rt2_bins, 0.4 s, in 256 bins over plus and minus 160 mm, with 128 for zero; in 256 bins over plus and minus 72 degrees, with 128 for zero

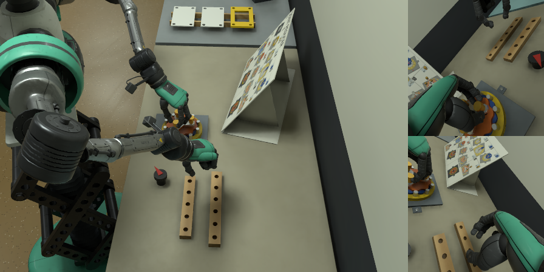R 359 -299 129, 3 1 -100, 94 35 3, 30, tips 15 24 124, 23 69 125, 6 70 125, -10 40 66, -22 39 60. L 354 -52 84, 2 -2 -100, -73 69 -3, 19, tips 15 -30 124, 24 -63 125, 6 -64 125, -9 -42 56, -22 -42 51. Base. Camera 141 -1041 1051, 21 67 -72, 95 -30 0

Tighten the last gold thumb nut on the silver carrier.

0 128 128 128 128 128 128 176 128 128 128 128 128 128 128 128 128 128 128 128 128 128 128 129 128 128 128 128 212 251 129 116 125 127 135 126 128 134 126 127 129 134 128 130 133 128 128 128
